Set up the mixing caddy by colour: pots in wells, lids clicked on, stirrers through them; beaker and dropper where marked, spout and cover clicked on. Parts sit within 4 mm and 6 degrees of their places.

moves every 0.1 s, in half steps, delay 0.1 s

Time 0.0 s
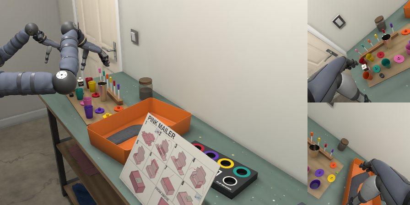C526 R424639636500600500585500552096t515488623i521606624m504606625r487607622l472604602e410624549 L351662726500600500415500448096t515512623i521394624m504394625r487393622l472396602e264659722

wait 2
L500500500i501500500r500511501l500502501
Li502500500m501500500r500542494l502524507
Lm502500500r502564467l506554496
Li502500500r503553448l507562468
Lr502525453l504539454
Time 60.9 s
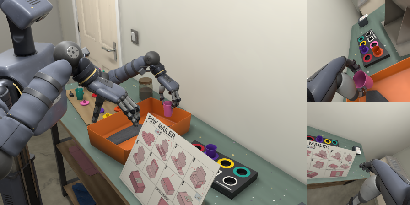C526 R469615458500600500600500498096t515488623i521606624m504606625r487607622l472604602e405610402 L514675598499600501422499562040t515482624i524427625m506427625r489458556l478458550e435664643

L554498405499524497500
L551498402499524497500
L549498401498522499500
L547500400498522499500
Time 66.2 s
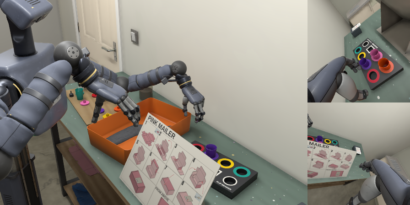C526 R469615458500600500600500499096t515488623i521606624m504606625r487607622l472604602e405610402 L537680582500600499435501576058t515490624i523417625m506417625r490460566l479461560e456662626

L475494605499476502500
L472496606501476503500
L470498605502476501500
L467498603502476501500
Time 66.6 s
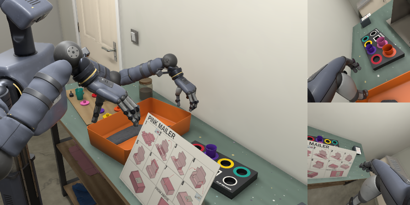C526 R469615458500600500600500499096t515488623i521606624m504606625r487607622l472604602e405610402 L532679605500600498422501563058t515490624i523417625m506417625r490460566l479461560e445660640

L463500602500476500500
L461500601500474500500e439500530
L459500600502474501500e442504523
L456500597502474501500e445506518
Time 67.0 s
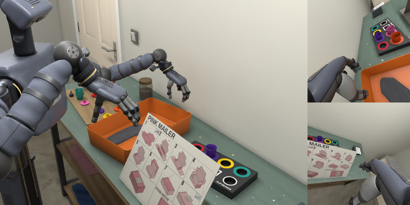C526 R469615458500600500600500499096t515488623i521606624m504606625r487607622l472604602e405610402 L523679628501600498412501547058t515490624i523417625m506417625r490460566l479461560e431659649

L454502598502474501500
L450502596501474503500
L446502595499474502500
L445502594500474500500
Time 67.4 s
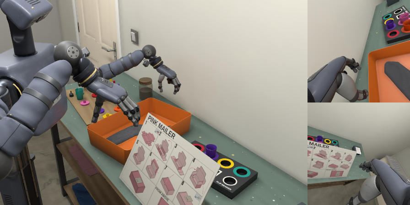C526 R469615458500600500600500499096t515488623i521606624m504606625r487607622l472604602e405610402 L513679649501600499404501528058t515490624i523417625m506417625r490460566l479461560e419661652

L441502592502474501500
L438502589501474503500
L435502585501474503500
L433502585502474501500
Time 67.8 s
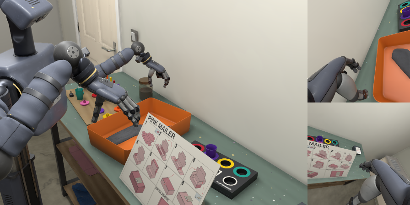C526 R469615458500600500600500499096t515488623i521606624m504606625r487607622l472604602e405610402 L500679669501600499400501509058t515490624i523417625m506417625r490460566l479461560e409663652

L431502584502474501500
L428500582500474500500
L427500580499474502500
L424502576501474503500
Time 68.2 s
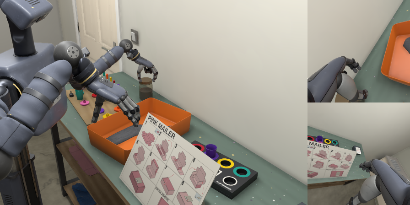C526 R469615458500600500600500499096t515488623i521606624m504606625r487607622l472604602e405610402 L484679687501600499401501489058t515490624i523417625m506417625r490460566l479461560e400665650

L423500574502474501500
L419500572500474500500
L418500569500476500500
L416500569502476501500
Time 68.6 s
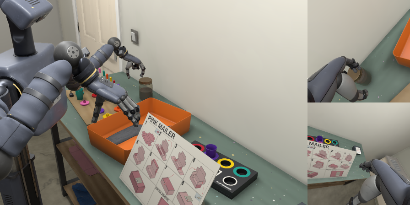C526 R469615458500600500600500499096t515488623i521606624m504606625r487607622l472604602e405610402 L467679703501600499405501470058t515490624i523417625m506417625r490460566l479461560e393665649

L413500565501476503500
L412500563501476503500
L411500560502476501500
L409500559500476500500
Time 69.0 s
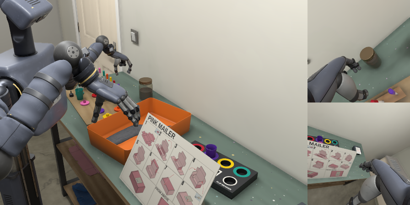C526 R469615458500600500600500499096t515488623i521606624m504606625r487607622l472604602e405610402 L448679717501600500412501453058t515490624i523417625m506417625r490460566l479461560e387664649

L408500557500478500500
L407500554502478501500
L405502553501478503500
L404502550501478503500
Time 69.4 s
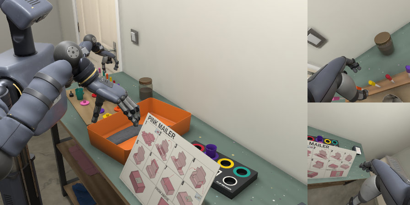C526 R469615458500600500600500499096t515488623i521606624m504606625r487607622l472604602e405610402 L427679730501600500421501439058t515490624i523417625m506417625r490460566l479461560e381662649

L405504549500480500500
L404512546500480500500
L408526541502480501500
L420544533502482501500
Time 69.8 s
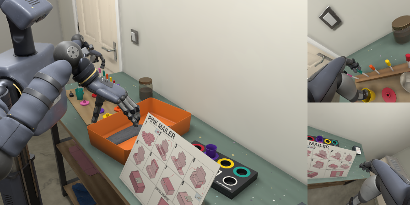C526 R469615458500600500600500499096t515488623i521606624m504606625r487607622l472604602e405610402 L406681740501600500432500427058t515490624i523417625m506417625r490460566l479461560e376657650

L450558520502488501500
L481566509501494503500
L497558501
L501542498
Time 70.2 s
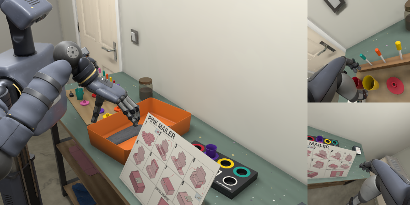C526 R469615458500600500600500499096t515488623i521606624m504606625r487607622l472604602e405610402 L397694744500600500437500422058t515490624i523417625m506417625r490460566l479461560e375657649

L500522500
L500506500
hold
hold
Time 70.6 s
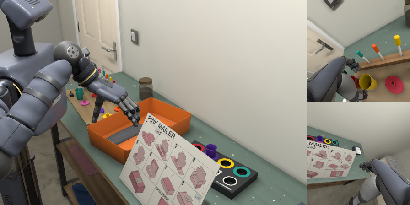C526 R469615458500600500600500499096t515488623i521606624m504606625r487607622l472604602e405610402 L397698744500600500437500422058t515490624i523417625m506417625r490460566l479461560e376659649

L501512498
L501526498
L500532500
L500530500t500496500i500504500m500504500
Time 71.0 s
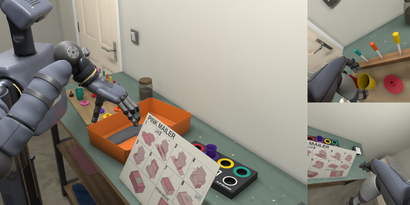C526 R469615458500600500600500499096t515488623i521606624m504606625r487607622l472604602e405610402 L397702744500600500437500422058t515490624i523417625m506417625r490460566l479461560e376660648

L500524500t500495500i500505500m500505500
L500518500i500505500m500505500
Lt500496500i500505500m500505500
L500502500t499496500i500505500m500505500
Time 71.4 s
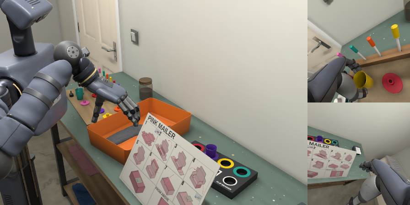C526 R469615458500600500600500499096t515488623i521606624m504606625r487607622l472604602e405610402 L397706744500600500437500422049t516485624i523422625m506422625r490460566l479461560e377661648

L500500500i500505500m500505500
Lt500496500i500505500m500505500
Lt500499500i501500500m500501500
Lt501494499i500501500m500502499r500500499l500500499
Lt501489498i500503499m500503498r500500497l500500497
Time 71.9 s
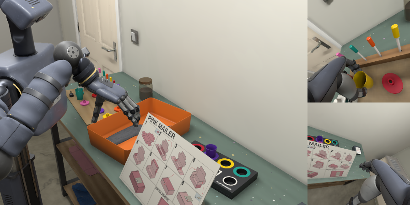C526 R469615458500600500600500499096t515488623i521606624m504606625r487607622l472604602e405610402 L397706744500600500437500422043t515484625i524426625m506426626r490460566l479461560e377661648

Lt501488498i499505499m500505498
Lt501488498i499507499m500507498r500500497
Lr500500497l501499498
L500496500m500506499l501499498
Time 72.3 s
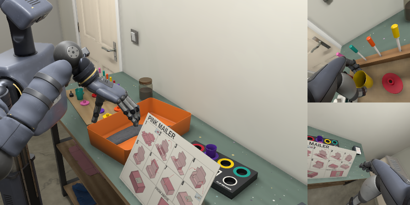C526 R469615458500600500600500499096t515488623i521606624m504606625r487607622l472604602e405610402 L397706744500600500437500422041t515482624i524426625m506426625r490460563l479461557e377661648

L501474498r500500497l501499498
L502446496500502500500r500500497l500500498
L508422491500506500500
L517406481500508500500r500499497l500500498
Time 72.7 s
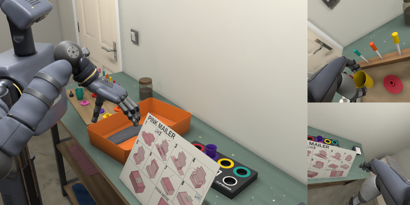C526 R469615458500600500600500499096t515488623i521606624m504606625r487607622l472604602e405610402 L398699743500600500436500423040t515482624i524426625m506426625r490460559l479460554e376660648

L528404464498508499500
L538412451498508499500e491504492
L549426441500510500500r499499499l500499498
L557438433500510500500
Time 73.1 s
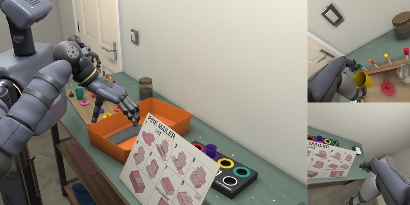C526 R469615458500600500600500499096t515488623i521606624m504606625r487607622l472604602e405610402 L405679735500600501432500427040t515482624i524426625m506426625r490459557l479460552e372659647

L562450426498510499500
L566462422498510499500t500489499r500499499
L569470421498512499500
L570478419498512499500
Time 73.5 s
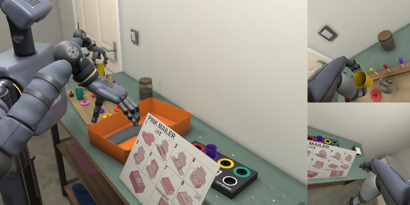C526 R469615458500600500600500499096t515488623i521606624m504606625r487607622l472604602e405610402 L418669719500600501426500432041t515482624i524426625m506426625r490458556l478459551e372662644

L570484417498510499500
L571490415499510497500
L571494415498512499500
L573496416498512499500
